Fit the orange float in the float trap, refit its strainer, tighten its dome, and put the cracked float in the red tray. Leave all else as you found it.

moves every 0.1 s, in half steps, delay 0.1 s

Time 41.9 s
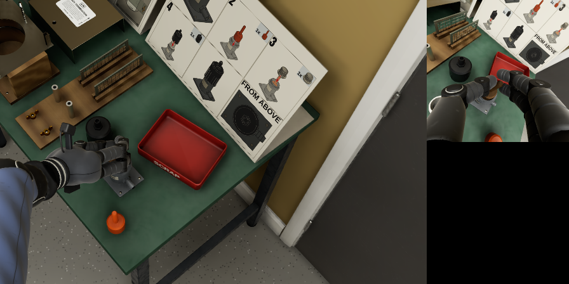C564 R473808390551563559586462466001t500487676i515507676m485513679e450679260

R524456470496506496500e488476467
R542476449496510496500e501490462
R551500435494512494500e530526448
R551532435494512494500e543548457
R540562447494510496500
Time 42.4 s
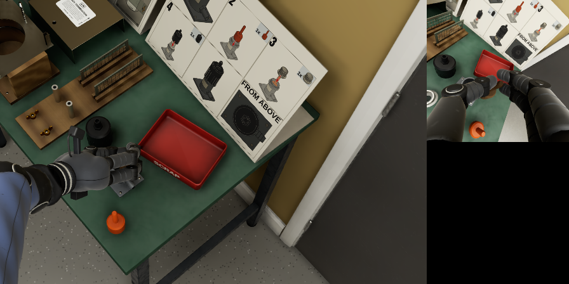C564 R483800378557562553582458461000t500487676i515507676m485513679e452677247

R522578470496508496500
R509582487
R500570496e542570507
R498552498e545574489
R498534498e533558490
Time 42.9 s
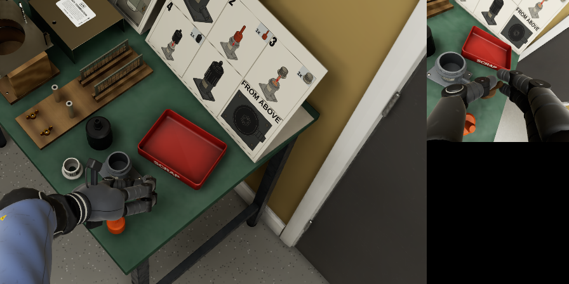C564 R489819371561562549579456459000t500487676i515507676m485513679e461693249

R498522500
R496510502
hold
hold
hold
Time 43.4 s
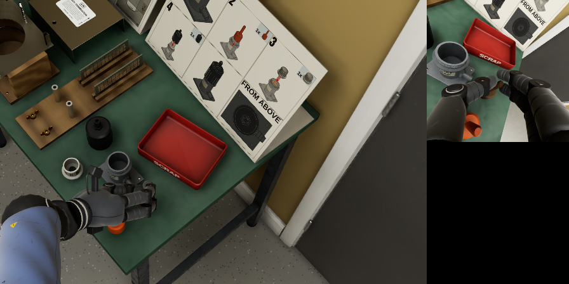C564 R488824371561562549579455459000t500488676i515507676m485513679e463696249

R500498500t500502499m500495498
Rt500501500m500498499
Rt500499500i500501500m500501500
R498496502t500498500i500503500m500502500
R496494502t500496500i500504500m500503500
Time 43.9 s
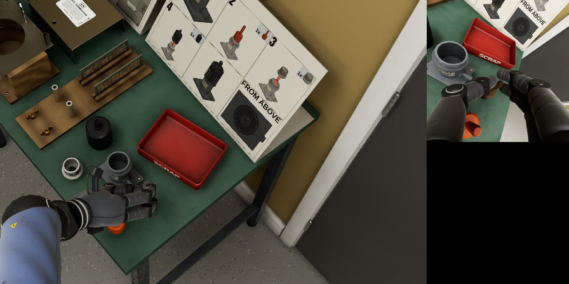C564 R489824371561562549579455459002t500487676i515507676m485515679e463696249

R496488504t500495500i500505500m500504500
R496474504t500488500i500514501m500510499
R490458501i500514501m500509499
R469452482500500502500i500511501
R445454460502500504500
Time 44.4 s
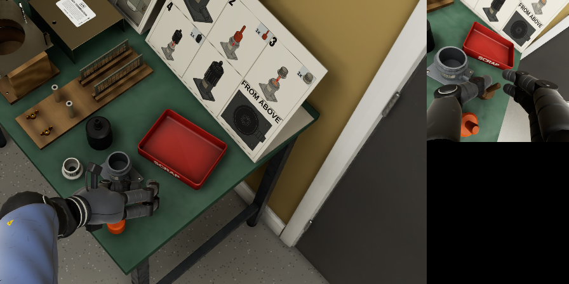C564 R488819371561562549579455459023t500476677i515520677m485523678e461693248

R432468445504500506500e488468447
R430484443503498510500e492480445
R443500456501498510500
R460510469501500508500
R479512486
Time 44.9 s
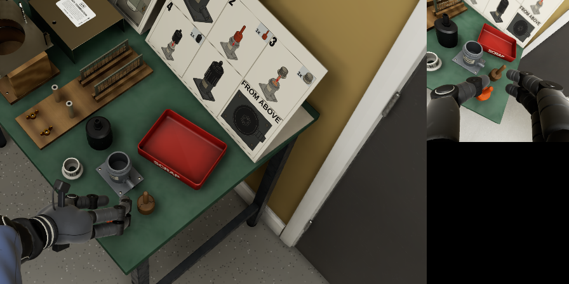C564 R472813358556565552583462458030t500473676i515525678m485526678e459686235

R490504495
hold
hold
R505520508t500504500i500497501m500496500
R515542515t500505500i500496501m500495500
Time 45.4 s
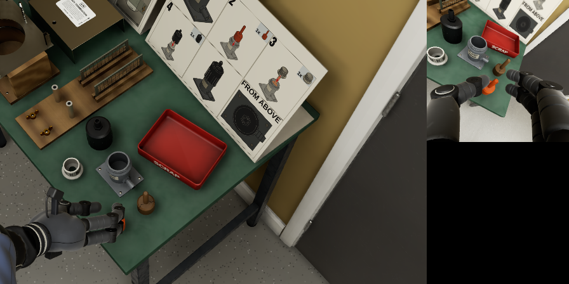C564 R470814356555566552583463458030t500473676i515525678m485526678e459686235

R517546517i500496500m500495500e523542516
R511530515t500503499m500498499
R501514508t500500501m500499500
R498502502t500503499i500497499m500498499
Rt500504499i500496499m500497499
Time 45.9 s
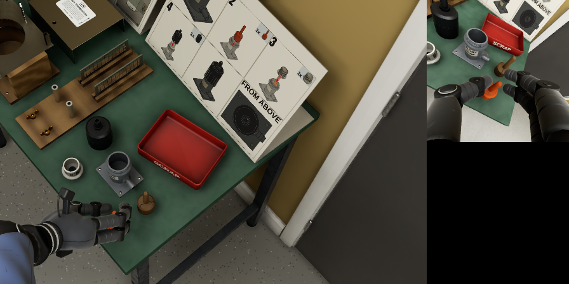C564 R474823360555566551583463458020t500478676i515521678m485521678e463694239

Rt500500501i500500501m500499500
Rt500502501i500498501m500498501
Rt500503501i500496501m500497501
Rt500506500i500494500m500496501
Rt500506500i500494500m500495500
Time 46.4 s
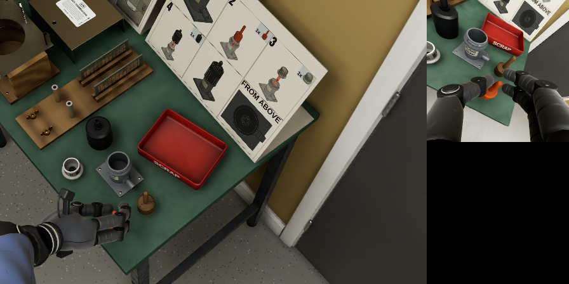C564 R474823360555566552583463458014t500482677i515518679m485518678e463694239

Rt500506500i500494500m500494500
Rt500506500i500494500m500494500
Rt500502499i500498499m500498499
Rt500504497i500498498m500496497
R496494502t500505497i500498498m500495497
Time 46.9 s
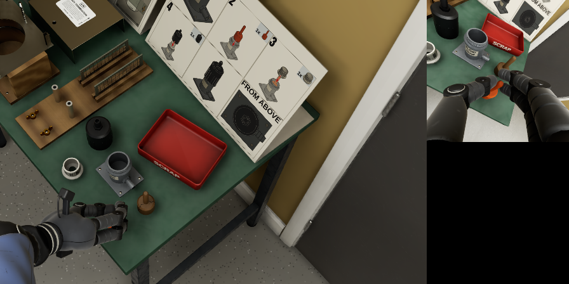C564 R474823360555566552583463458002t500487677i515509678m485515679e463694239

R496470502i500498499m500494498
R498440502
R498410506e470444472
R497398518498498498500e463438481
R496416554496494498500e469454518
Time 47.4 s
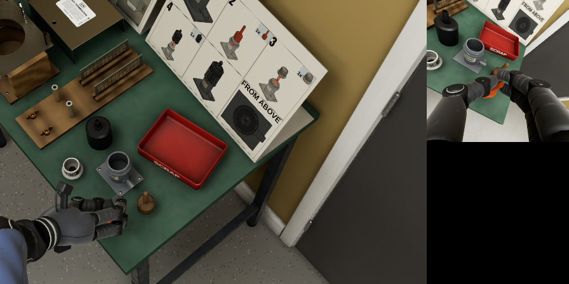C564 R474810360555565552583463458000t500488676i515507677m485515679e457683235

R498450588494492496500e482478557
R500478610494490494500e490498584
R498494608494490494500e494508586
R496502588496490496500e497514572
R495506564498492496500e502518552
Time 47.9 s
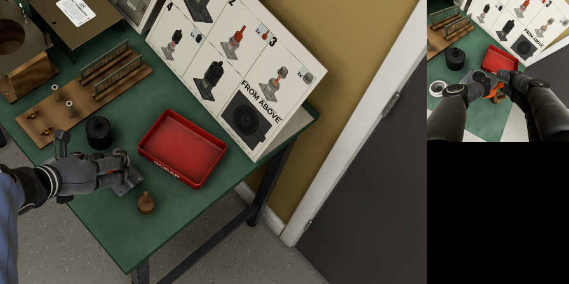C564 R474801384553566553585458467000t500488676i515507677m485515679e452680254

R496504532e506516527
R497502510
hold
hold
R496502504498500496500
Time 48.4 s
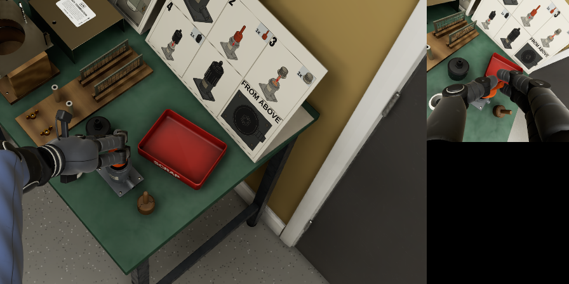C564 R473802390553566554585457469000t500488676i515507677m485515679e453681258

R494508506
R494516506498500496500
R496524502
R498530500
R498534500
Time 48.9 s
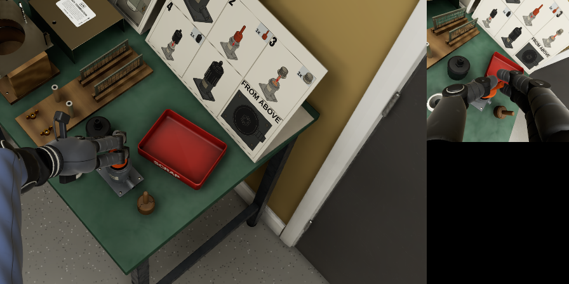C564 R473806391554565553584454470000t500488676i515507677m485515679e453683261

R496538500
R496536502
R498528502
R498518502
R498508500
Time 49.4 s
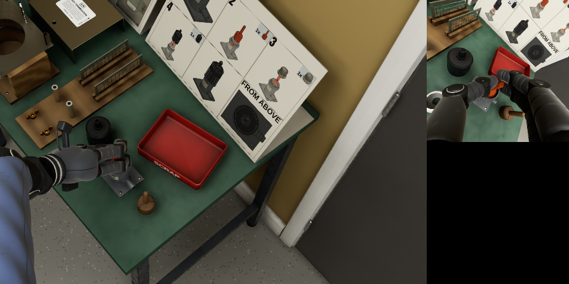C564 R473816390554565553584454470000t500488676i515507677m485515679e456690264

hold
Rm500493497
hold
Rt500502499m500494498
R496498502t500501500m500498500
R496496502t500499500i500501500m500501500
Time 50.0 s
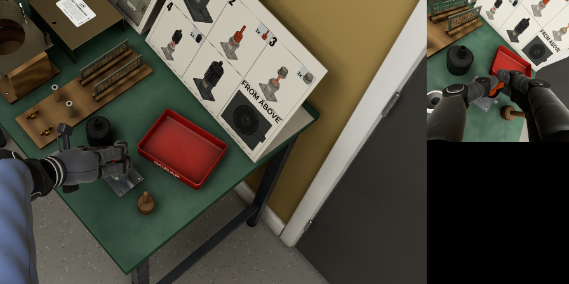C564 R473816390555565553584454470000t500488676i515507677m485515678e456690264

Rt500498500i500503500m500502500
Rt500496500i500504500m500503500
R498494502t500495500i500505500m500504500
R494490502t500488500i500514501m500511499
R483476491t500481500i500522501m500518499
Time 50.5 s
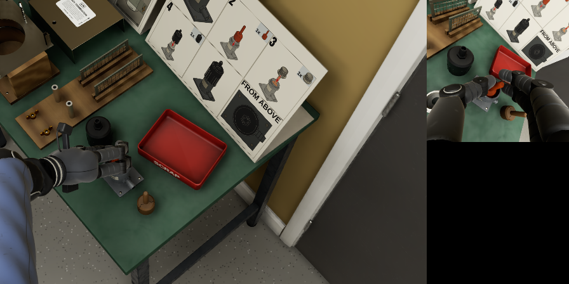C564 R473815390554565553584454470014t500481676i515514677m485521679e456689264

R467468482502500502500t500481500i500522501m500516499e489474481
R439488480507502511500m500510500e497490484
R415522488513504519500e513520493
R406546495516506523500e524544504
R408554499516504523500t500499500i500501500e529552508
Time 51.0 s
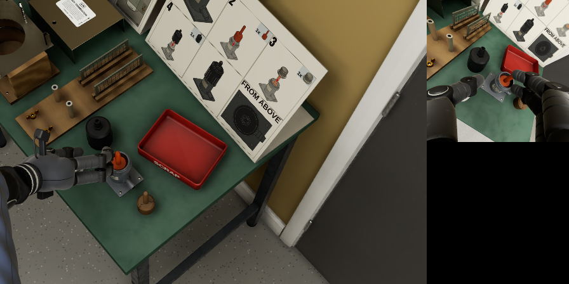C564 R459815387549566557587465465051t500463677i515536678m485536678e455687262

R426552501513502519500e527552510
R446544500509502513500
R472528500506502506500
R488510499
hold
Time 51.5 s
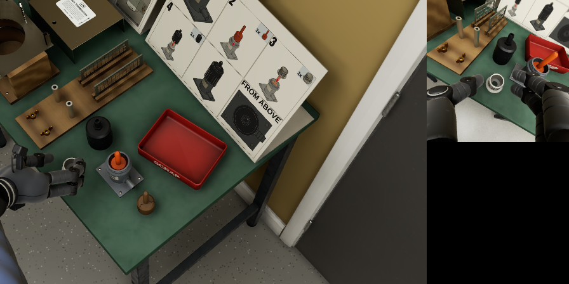C564 R445826386543566562589479460052t500462677i515536678m485536678e460698266

hold
R507520515
R516542525t500503500i500498500m500498500
R516546525t500502500
R511530517t500503500m500498500
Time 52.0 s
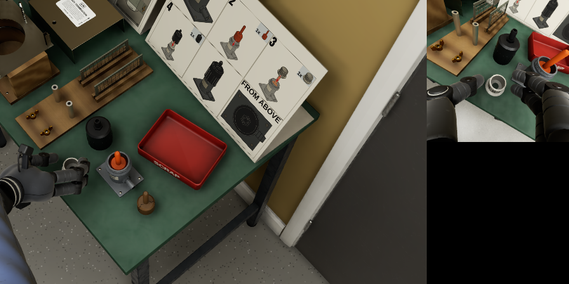C564 R447832390543566561589479460050t500463677i515535678m485536678e462702268

R501514508t500501500
R498502502t500499500
Rt500499500
hold
Rt500504500i500496500m500496500
Rt500512500i500489500m500489500
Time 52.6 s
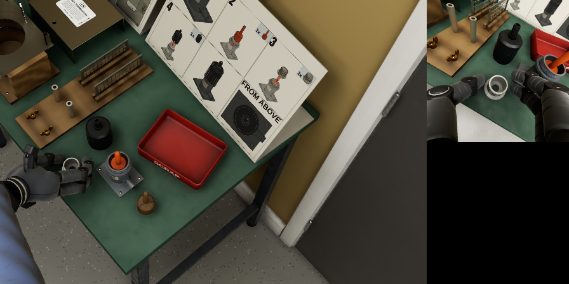C564 R448835391543566562589479460048t500464677i515534678m485534678e463707269

Rt500503500i500499500m500498500
Rt500502500i500499500m500498500
Rt500504500i500496500m500495500
Rt500505500i500496500m500495500
Rt500504500i500495500m500495500
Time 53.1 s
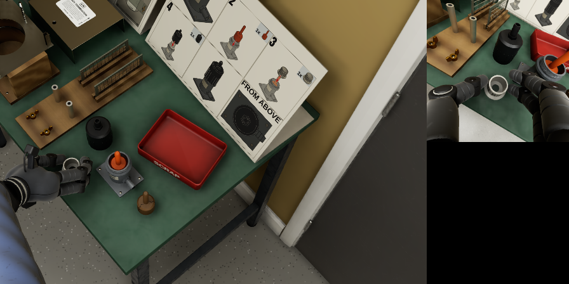C564 R448835391543566562589479460032t500473677i515527678m485526678e463707269

Rt500501499i500500499m500499499
Rt500504498i500498499m500496498
Rt500506498i500498499m500495498
R498494502
R498472502
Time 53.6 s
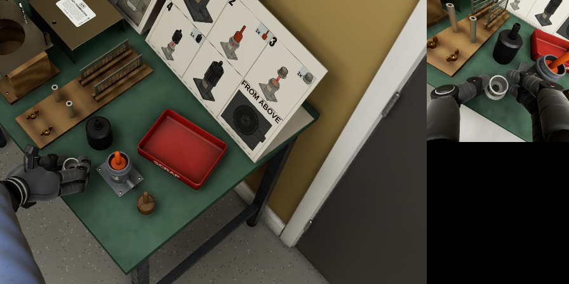C564 R448835391543566562589479460028t500475676i515524677m485526678e463707269

R498446502m500494499e487460483
R496418500i500499500e480440474
R498402502e476432466
R502394502e475432460
R510398503e475438458
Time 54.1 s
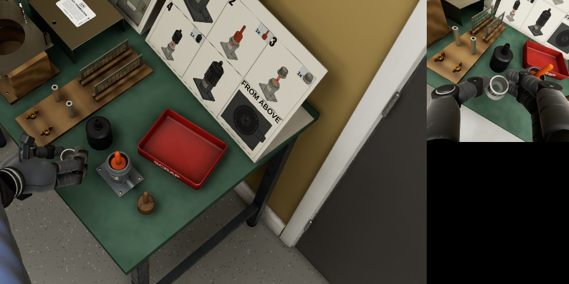C564 R448817391543566562589479460027t500475676i515522677m485526678e457691262

R540418501500504500500
R570446499500508500500
R588474498500512500500
R592490499500512500500e514514473
R576502499500510500500e513516485
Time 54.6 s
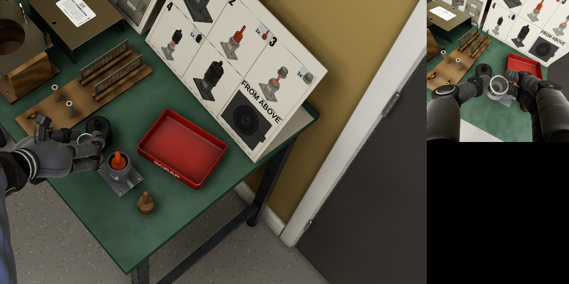C564 R464802390546566559587480455027t500475676i515522677m485526678e457687253

R554506498500508498500
R526504498
hold
hold
R496498502
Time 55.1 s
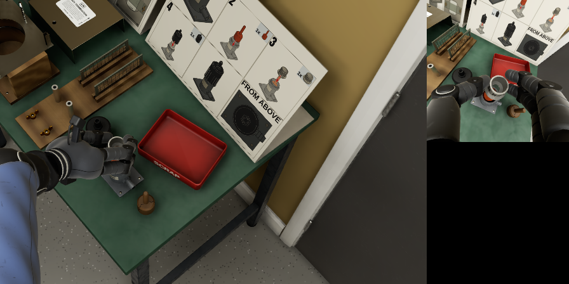C564 R474803390549566557585479451027t500475676i515522677m485526678e458688252

hold
hold
R498510504496500496500
R496522506492500493500
R496528506
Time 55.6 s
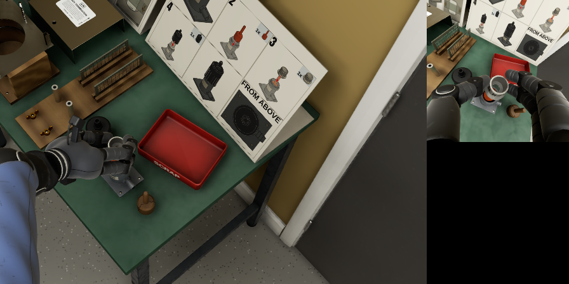C564 R474804390550566556584478451027t500475676i515522677m485526678e458688253

R496528504
R498540498
R498552498
R496546500
R496528502
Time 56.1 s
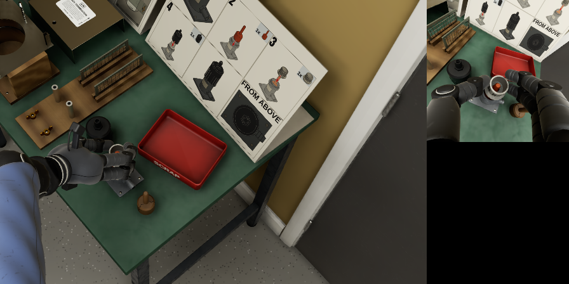C564 R474815390551567555584475452027t500475676i515522677m485526678e460694258

R496512502e504510506
hold
Rm500492498
hold
Rt500503499m500494498
Rt500501500m500498500
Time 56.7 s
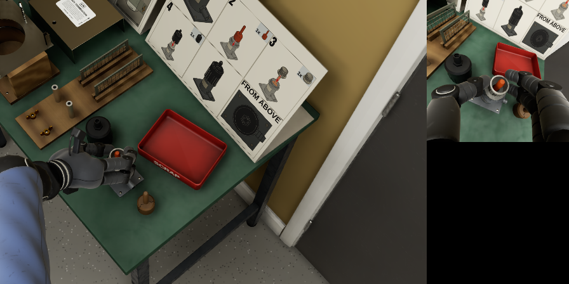C564 R474819390551566555584475452028t500475676i515522677m485527678e461696260

Rt500499500i500501500m500501500
R498498500t500498500i500502500m500502500
R498492502t500497500i500504500m500503500
R498468502t500496500i500505500m500504500
R496444504498500500500t500487500i500513501m500511500
R491438509490496503500t500482500i500519501m500516499
R488448521479492509500m500513500
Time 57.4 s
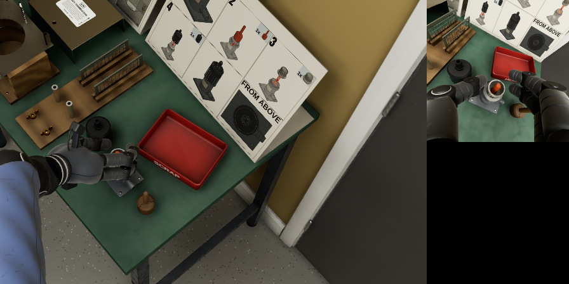C564 R474810391550568553585475453053t500462676i515535678m485538678e458690258

R484468529471488514500t500491500i500510500
R484488533469486516500i500504500m500503500
R484500533467486518500e476488556
R482502533467486518500
R482502533469484518500
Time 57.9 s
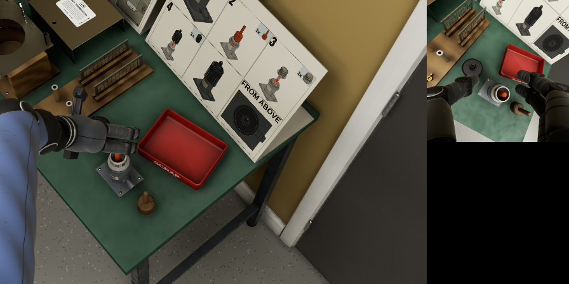C564 R470808398535585539592476469070t500453676i515545678m485546678e453685266

R481502535469484518500
R484504533469484518500
R483506535471484520500
R483508535473482520500
R484510533473482520500
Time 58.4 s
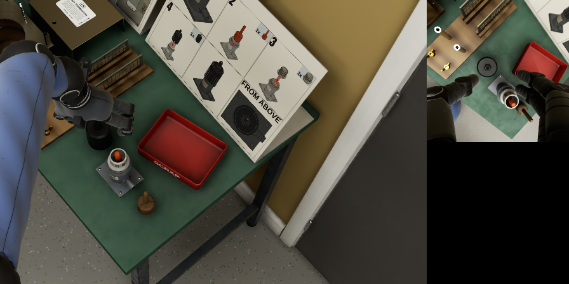C564 R465810407513598515599489492070t500453676i515545678m485546678e443687290

R482516531473484518500
R484520527477486516500
R489514517487492511500
hold
hold
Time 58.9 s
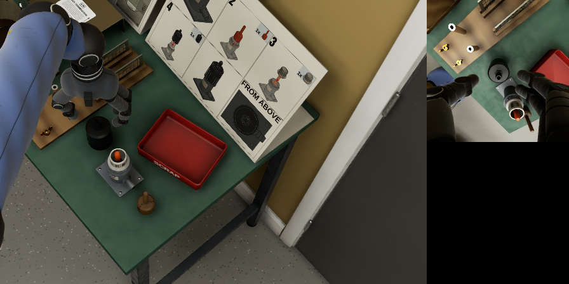C564 R462814412499600500600501502070t500453676i515545678m485546678e436692306

R500496498500500498500
R500502500t500503500i500498500m500497500
R500530500
R500560500
R500580500t500502500i500498500m500498500
